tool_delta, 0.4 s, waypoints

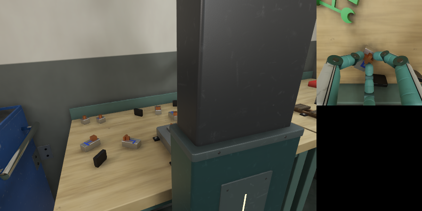R 231 324 924, 0 100 1, -99 0 17, 23, tips 0 -21 153, 16 9 153, -17 10 152. Base. Camera 366, -2 36 93, 100 5 0

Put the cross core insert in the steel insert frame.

R500500500500500500492t500498499i493496500m506497500 B500500500
